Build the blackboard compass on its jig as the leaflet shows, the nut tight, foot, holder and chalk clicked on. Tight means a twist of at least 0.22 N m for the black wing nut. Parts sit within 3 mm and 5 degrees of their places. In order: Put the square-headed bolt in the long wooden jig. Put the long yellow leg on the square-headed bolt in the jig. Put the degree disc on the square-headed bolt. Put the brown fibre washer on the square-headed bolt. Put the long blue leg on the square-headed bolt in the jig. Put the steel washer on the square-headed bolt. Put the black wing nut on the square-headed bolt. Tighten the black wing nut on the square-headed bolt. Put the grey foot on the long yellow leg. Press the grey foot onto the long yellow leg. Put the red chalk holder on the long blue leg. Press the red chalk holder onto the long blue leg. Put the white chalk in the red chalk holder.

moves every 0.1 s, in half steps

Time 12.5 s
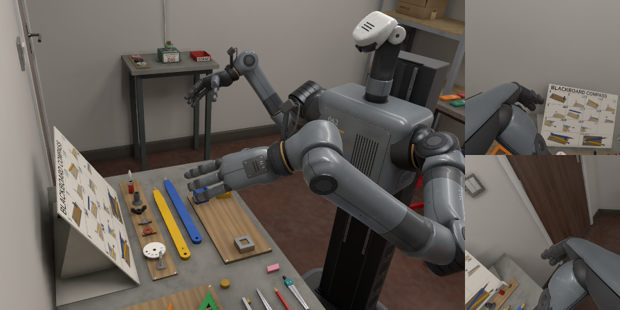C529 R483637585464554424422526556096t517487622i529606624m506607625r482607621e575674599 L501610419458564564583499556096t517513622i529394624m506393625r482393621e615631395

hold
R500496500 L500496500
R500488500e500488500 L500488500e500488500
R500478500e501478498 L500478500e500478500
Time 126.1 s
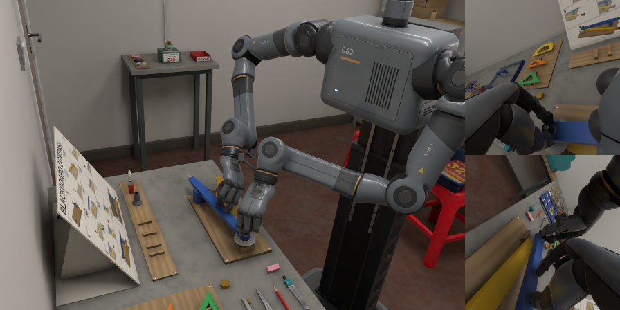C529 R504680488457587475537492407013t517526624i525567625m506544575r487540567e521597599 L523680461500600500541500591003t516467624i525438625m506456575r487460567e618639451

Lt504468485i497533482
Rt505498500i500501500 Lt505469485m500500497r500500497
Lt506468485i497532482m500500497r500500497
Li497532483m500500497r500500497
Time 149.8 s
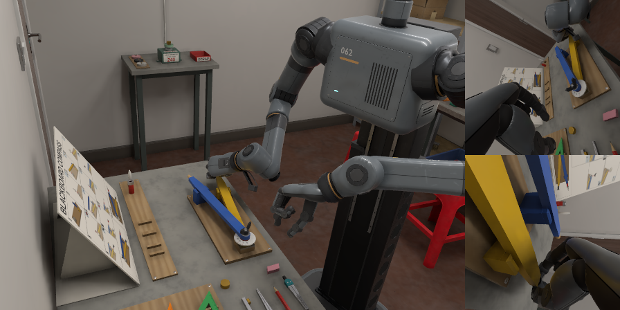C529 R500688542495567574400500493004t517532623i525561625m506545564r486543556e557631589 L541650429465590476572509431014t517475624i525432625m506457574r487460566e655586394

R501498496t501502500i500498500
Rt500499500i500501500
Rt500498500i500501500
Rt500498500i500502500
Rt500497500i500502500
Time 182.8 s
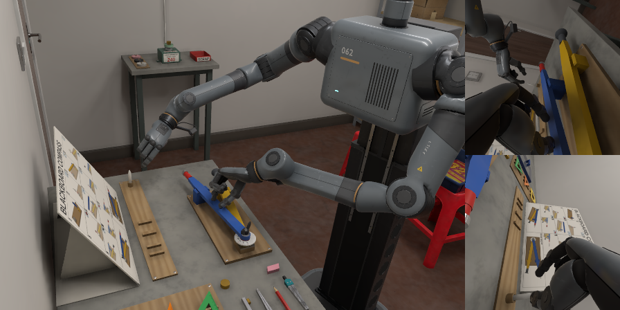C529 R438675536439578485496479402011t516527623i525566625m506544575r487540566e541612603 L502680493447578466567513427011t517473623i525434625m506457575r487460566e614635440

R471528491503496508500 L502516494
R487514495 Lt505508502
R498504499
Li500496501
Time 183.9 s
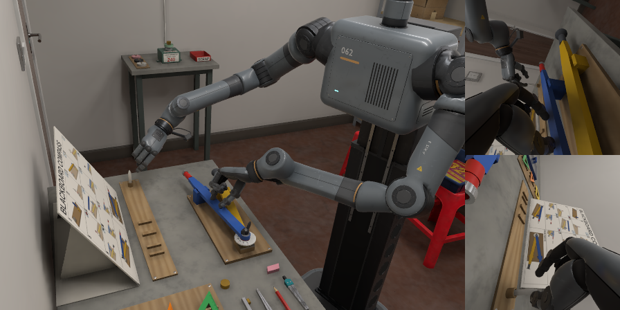C529 R434678536437576485499480402011t516527623i525566625m506544575r487540566e539615600 L502680493447578466567513427013t517474624i525431625m506457575r487460566e614635440

R497502497 Li500502499
Lt506510501i500501500
hold
hold
R491510496500502500500
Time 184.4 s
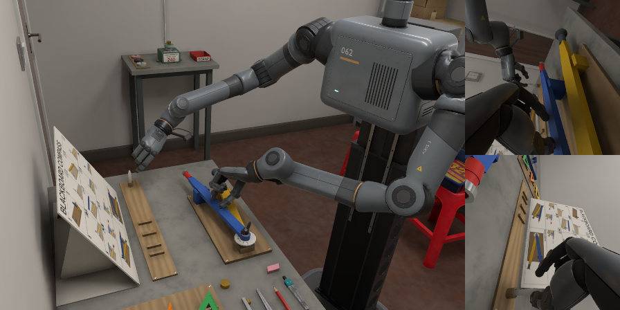C529 R434678535437576485499480402011t516527623i525566625m506544575r487540566e539615599 L502680493447578466567513427013t517474623i525433625m506457575r487460566e614635440

R481520495499504502500 Lt506509502
R474526494
R475528493
R477526493
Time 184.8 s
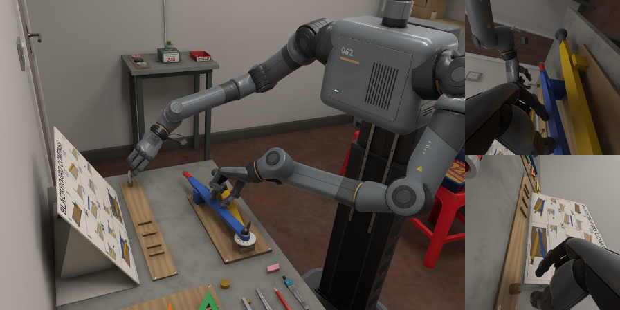C529 R430683534436576486497480402011t516527623i525566625m506544575r487540566e536619594 L502680493447578466567513427013t517474624i525433625m506457575r487460566e614635440

R482522495
R490512498 Lt506510502
R496504499
hold
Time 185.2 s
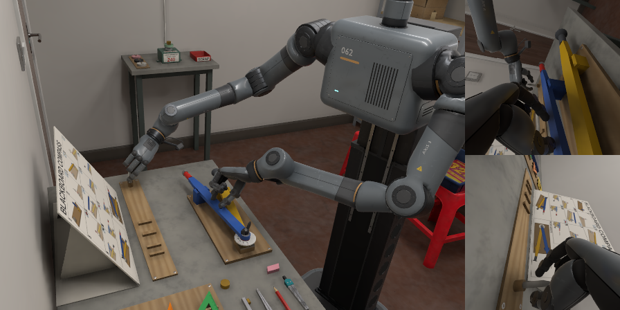C529 R427686534436576486497480402011t516527623i525566625m506544575r487540566e534621591 L502680493447578465567513427013t517474624i525433625m506457575r487460566e614635440

hold
Rt501502500i500496500
Rt500505500i499494500
Ri499494500 Lt507510501
Rt500504500i499494499
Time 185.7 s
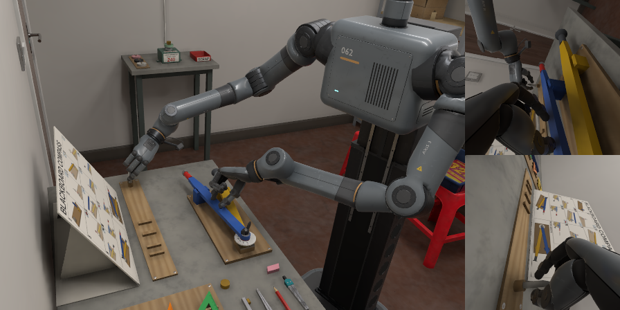C529 R427686534436576486497480402005t517531623i525561625m506544575r487540566e534621591 L502680493447578465567513427013t517474624i525433625m506457575r487460566e614635440

Rt500503500i499494499
Rt500503500i499495500
Rt500504500i500496500
Rt501503499i500497499
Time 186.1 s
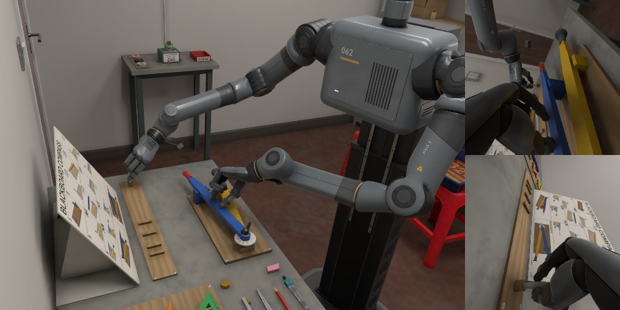C529 R427686534436576486497480402000t516533624i524556625m506544575r487540566e534621591 L502680493447578465567513427013t517474624i525433625m506457575r487460566e614635440

Rt501511497i499489495m500500497r500500498
Rt503519493i499481491r500500497
Rt503522491i498479489m500500497 Lt507510501
Rt504522491i498479489m500500497r500500497
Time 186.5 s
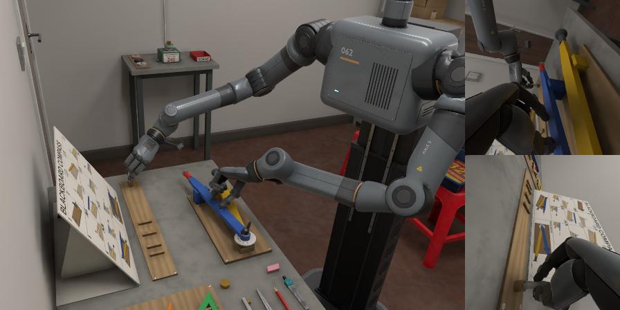C529 R427686534436576486497480402000t515536623i524554624m506544572r487540564e534621591 L502680493447578465567513427013t517474624i525433625m506457575r487460566e614635440

Rt504521492m500500497r500500497
Rm500500497
Rt505521492m500500497r500500497
R498498499
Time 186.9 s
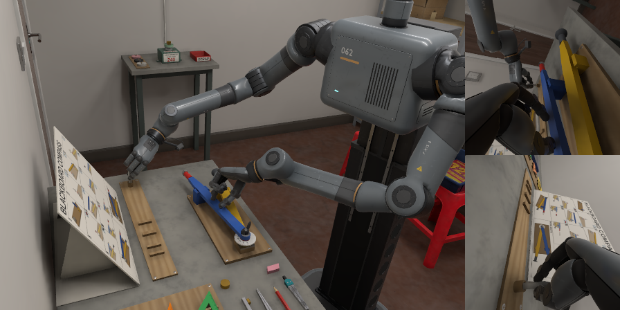C529 R427686534436576486497480402000t515536623i524554624m506544569r487540561e534621590 L502680493447578465567513427013t517474623i525433625m506457575r487460566e614635440

R498480499500502500500t506521492m500500497r500501497
R501460503499504497500e499472530
R512454509494512483500m500500497r500501498
R523460513489522466500 Lt506511501
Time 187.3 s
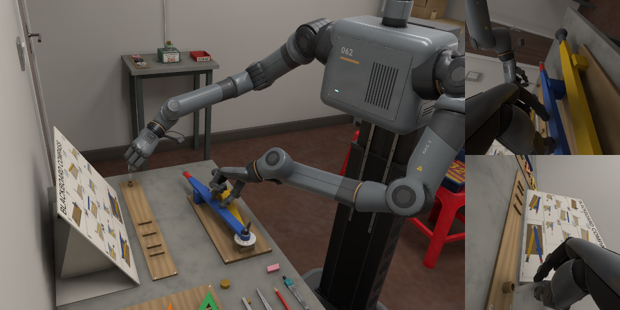C529 R428679535440579487491478403000t514536623i524554624m506544565r487541558e534615596 L502680493447578465567513427013t517474623i525433625m506457575r487460566e614635440

R530478518485530456500
R533496519482534451500t507521492m500501499r500501499
R533504521481534448500
R533506521481534448500
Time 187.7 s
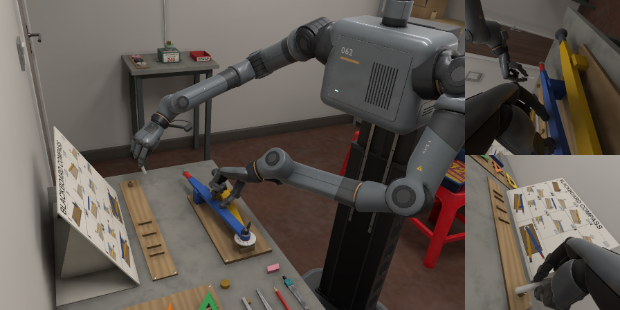C529 R436677539468594488460475412000t514537623i524554624m506544564r486542556e535608603 L502680493447578466567513427014t517475623i525433625m506457575r487460566e614635440

R534508524481536448500 Lt506510502
R534508524481536448500
R534508524481534448500t508521492
R534508524481534448500
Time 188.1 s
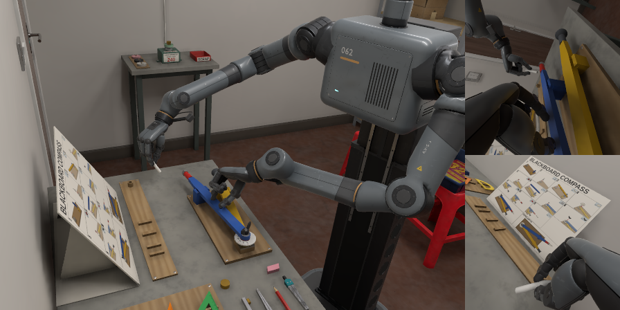C529 R445679544502597477430485430000t514537623i524554624m506545564r486543556e536605606 L502680493447578466567513427013t517475623i525433625m506457575r487460566e614635440

R534510524481534448500 Lt507509502
R534512524481534448500
R536512524481534448500
R537512527483534449500
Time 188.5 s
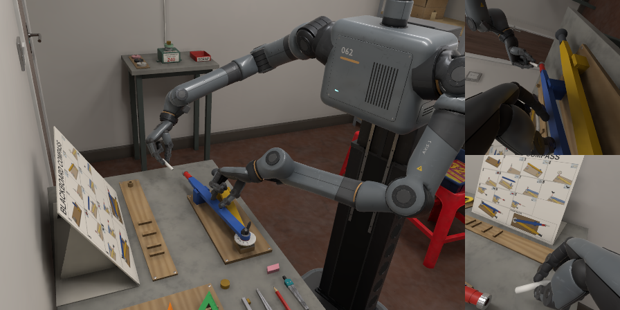C529 R454681549530586459413508452000t514537623i524554624m506545564r486543556e538604607 L502680493447578466567513427013t517474624i525433625m506457575r487460566e614635440

R536512524484532451500
R533514519485530456500t509521492i498479490
R530520505487522467500
R524524492493512480500
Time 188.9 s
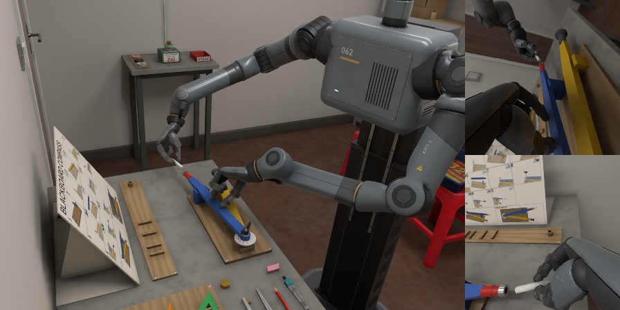C529 R462684553544568442410532469000t515536623i524554624m506545564r486543556e541605608 L502680493447578465567513427013t517474624i525433625m506457575r487460566e614635440

R514518490497504490500
hold
R498500499500500500500 Lt506509501
R498500499
hold
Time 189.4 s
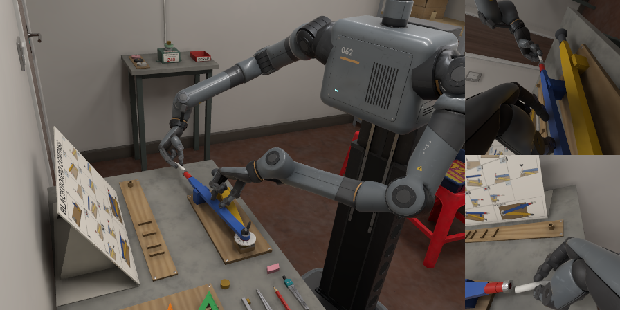C529 R464686552546565440411535471000t515536623i524554624m506545564r486543556e541606608 L502680493447578465567513427013t517474623i525433625m506457575r487460566e614635440

hold
hold
R499502497498504499500e499494502
R500502494495510496500e503498503
R502502490493514495500
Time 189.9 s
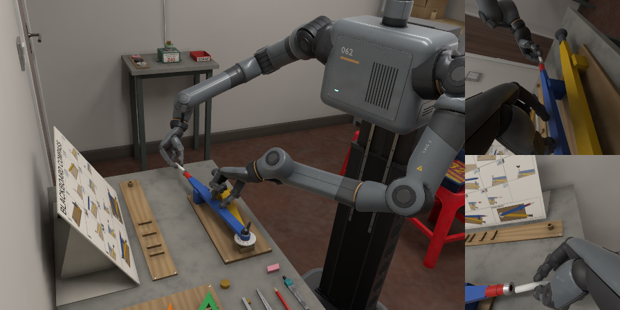C529 R464686551545564437411536473000t515536623i524554624m506545564r486543556e541605608 L502680493447578465567513427013t517474623i525433625m506457575r487460566e614635440

R502502488495512496500
R504502489
R506502489
R506500489498500499500
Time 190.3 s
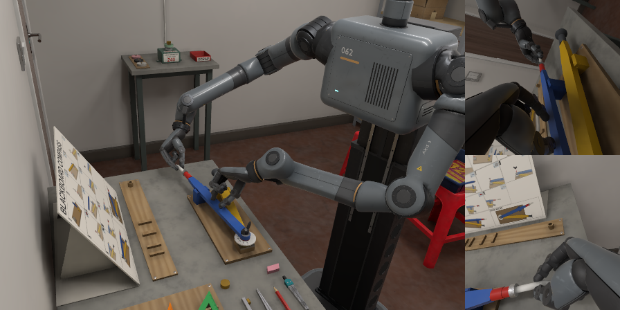C529 R466686549542562433410537477000t515536623i524554624m506545564r486543556e543606609 L502680493447578465567513427013t517474623i525433625m506457575r487460566e614635440

R504500489
R504500489
R504500489
R506500489
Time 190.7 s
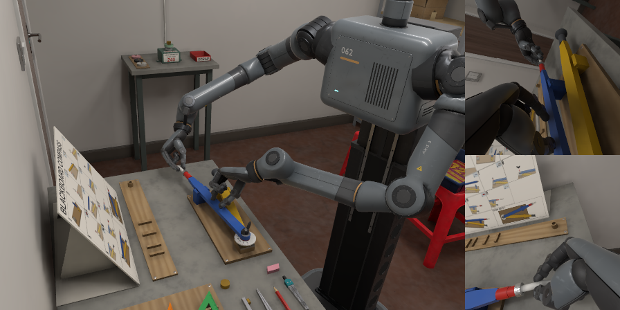C529 R467686546542561433410537477000t515536623i524554624m506545564r486543556e544606609 L502680493447578465567513427013t517474623i525433625m506457575r487460566e614635440

R506502489t509521491i498478488
R504502489
R504500489
R506500489
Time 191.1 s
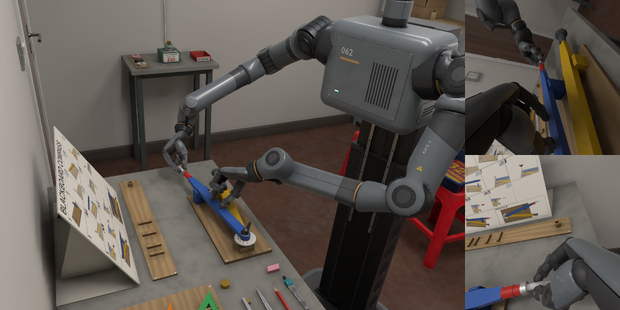C529 R468686544542561433410537477000t516536623i524554624m506545564r486543556e544606609 L502680493447578465567513427013t517474623i525433625m506457575r487460566e614635440

R506500489
R505500487
R506502483
R510502480
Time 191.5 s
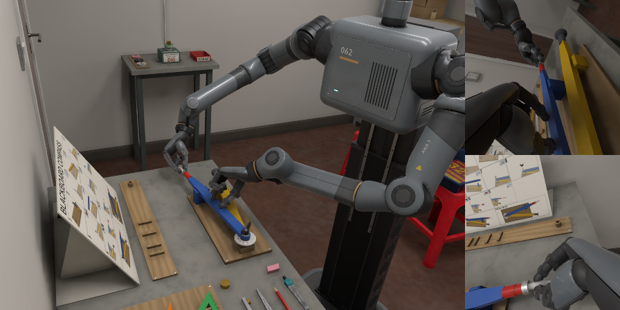C529 R469686544542561433410537477000t516536622i524554624m506545564r486543556e545605610 L502680493447578465567513427014t516476624i525433625m506457575r487460566e614635440

R510500478 Lt507507501
hold
R500500496500500500500 L500500496500500500500t507506501 B500500500
hold
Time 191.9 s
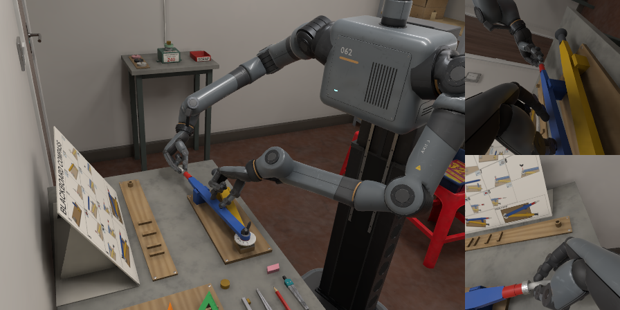C529 R469686544542561433410537478000t516536622i524554624m506545564r486543556e545605610 L501680493447577465567512427015t518477624i525433625m506457575r487460566e614635440

Lt505504501
hold
Lt502502501
Lt501501501
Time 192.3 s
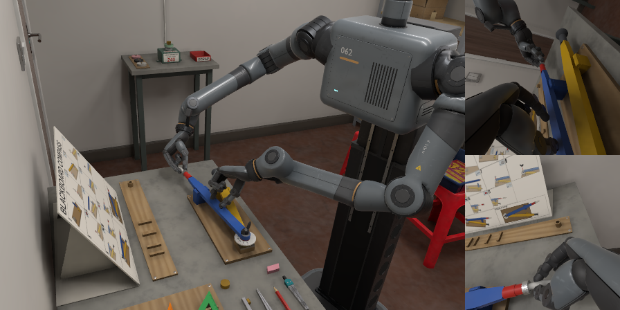C529 R468686544541562433410536478000t516536622i524554624m506545564r486543556e545605610 L501679493447577465567513427016t520478624i525433625m506457575r487460566e614634440

R501500498
Lt501500500
Lt500500499
Lt499500500
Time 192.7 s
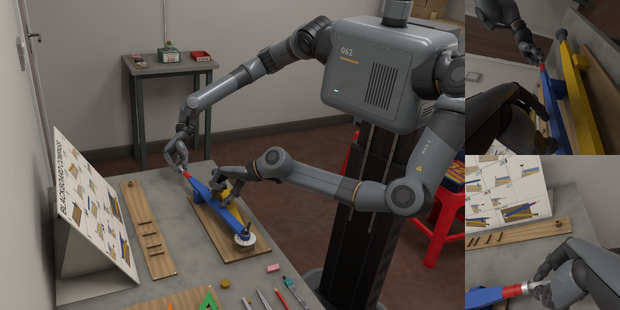C529 R469686544542562433410536477000t516536622i524554624m506545564r486543556e545605610 L502679493447577465567513427015t519477624i525433625m506457575r487460566e614635440

Lt499500500
R500500500 Lt499499500
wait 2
Lt500499500
R501500498t506514496i499485494 L500496500
R501500496t502503499i500496499 L500476500t500499500
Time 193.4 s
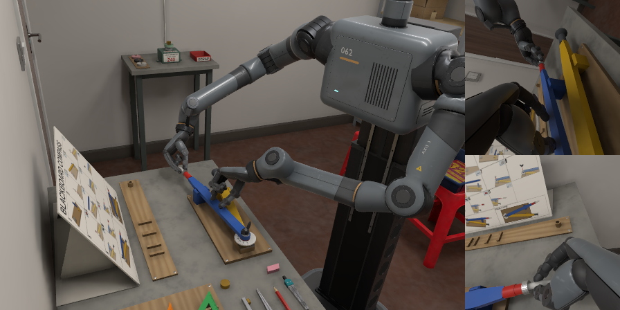C529 R469686544542562433410536477000t516536622i524554624m506545564r486543556e545605610 L502680493448578465567513427014t517475624i525433625m506457575r487460566e614635440

Rt500499500i500501500 L503452497
Rt500499500i500501500 L511436483
R499498502t500498500i500502500 L520432469
R490492515i500502500 L530440456
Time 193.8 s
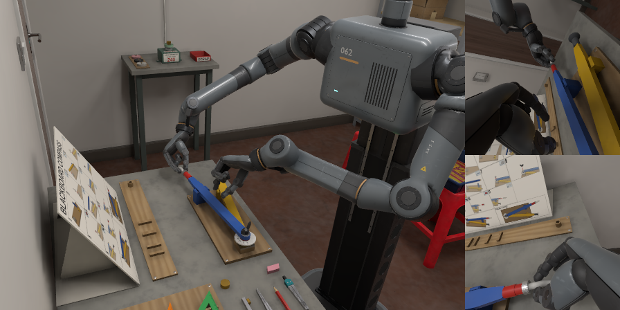C529 R469686544542561433410537477000t515534623i524556625m506545564r486543556e545605610 L503669490447578465567513427013t517475624i525433625m506457575r487460566e615632433

R483484528t501493500i501508500m500499503r500499502 L537448448
R488472538t501488501i501514500m500500506r500499505 L538452444
R498458544t501487501i501515500m500500506r500500506 L538454444
R515446540m500500506r500499505 L540454445
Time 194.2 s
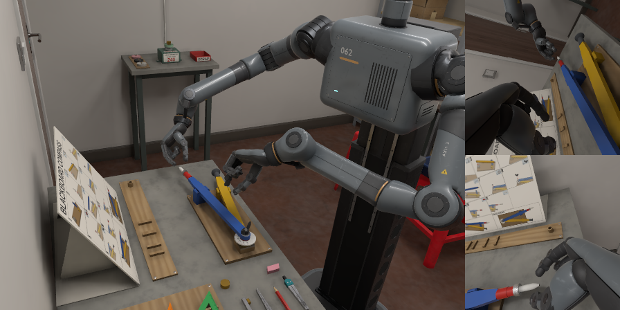C529 R466680552541562433410536478017t516523623i526569625m506544569r487542561e546602612 L512656478447578465567513427013t517475624i525433625m506457575r487460566e623627421

R527440530m500500505r500499505 L540452445
R531442525m500500504r500499504 L538454444e540460447
R528446521 L536458445
R521458517 L527466457
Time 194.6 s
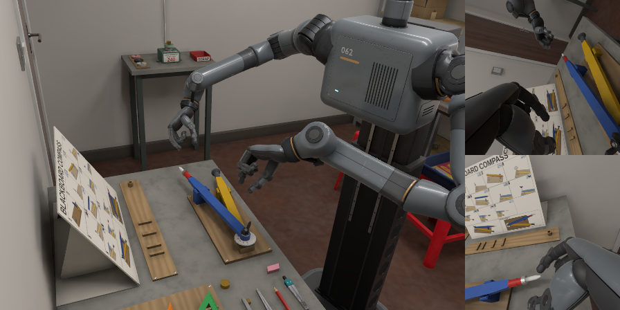C529 R471668557541562433409536478023t517519624i526574625m506544574r487541566e554593618 L520647467447577465567513427013t517475624i525433625m506457575r487460566e632619410

R515470512m500500501 L520476471
L509488486
R501498503
R500500500 L498500499
